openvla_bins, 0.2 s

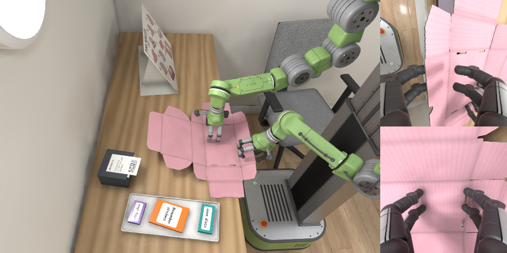R 100 22 1209, -5 62 79, -3 -79 62, 77, tips 18 -46 147, 18 46 147, -18 46 147, -18 -46 147. L 234 122 1133, -50 54 67, -86 -29 -41, 37, tips 18 25 130, 18 -28 132, -18 -28 132, -18 26 131. Base. Camera 976, 5 -62 -79

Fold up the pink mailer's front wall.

128 128 128 128 128 128 149 128 128 128 128 128 128 128 128 128 128 128 128 115 120 116 128 134 123 71 128 128 128 128 129 127 128 129 127 128 128 128 128 128 128
